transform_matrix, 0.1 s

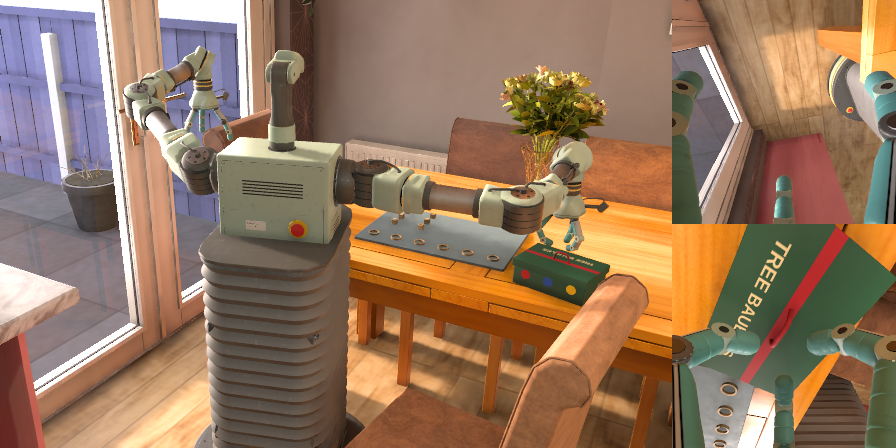R 193 -711 899, 0 -3 -100, -86 51 -1, 44, tips 0 -31 133, 26 15 134, -25 15 133. L 520 391 1043, 0 0 -100, 0 -100 0, 142, tips 0 82 147, 71 -41 147, -71 -41 147. Base. Camera -1516 -424 1619, 91 17 -38, 19 -98 1
right matrix: -0.509 -0.861 0.000 0.193 -0.860 0.509 -0.025 -0.711 0.022 -0.013 -1.000 0.899; gripper: 0.044; thumb: 0.000 -0.031 0.133; index: 0.026 0.015 0.134; middle: -0.025 0.015 0.133
left matrix: 1.000 0.001 -0.002 0.520 0.001 -1.000 0.000 0.391 -0.002 0.000 -1.000 1.043; gripper: 0.142; thumb: 0.000 0.082 0.147; index: 0.071 -0.041 0.147; middle: -0.071 -0.041 0.147
base: 0.000 0.000 0.000

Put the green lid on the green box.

right matrix: -0.509 -0.861 -0.002 0.187 -0.861 0.509 -0.024 -0.693 0.022 -0.011 -1.000 0.948; gripper: 0.050; thumb: 0.000 -0.033 0.134; index: 0.029 0.017 0.134; middle: -0.028 0.016 0.134
left matrix: 1.000 0.001 -0.002 0.520 0.001 -1.000 -0.001 0.391 -0.002 0.001 -1.000 1.043
